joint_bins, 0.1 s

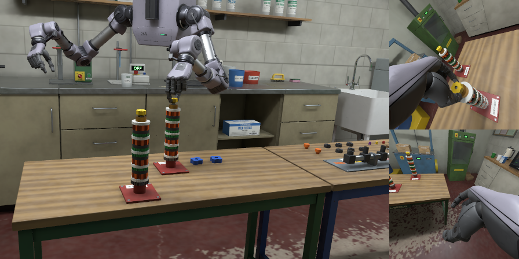R joints 13 45 115 73 -82 16, 483 -317 323, -18 42 -89, 95 31 -5, 40, tips 15 9 124, 24 84 126, 5 43 74, -11 40 66, -27 38 59. L joints 10 29 117 22 -89 17, 504 394 279, -1 1 -100, -99 -10 0, 11, tips 14 -27 124, 22 -64 125, 5 -44 71, -11 -40 62, -27 -37 56. Torso joints 622. Base. Camera 1645 1095 493, -86 -46 -24, -48 88 6

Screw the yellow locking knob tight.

128 128 128 128 128 128 105 128 128 128 128 128 128 128 128 128 128 128 128 128 128 128 132 140 119 165 133 88 0 128 128 128 128 128 128 128 128 127 128 128 127 128 128 128 128 128 128 128
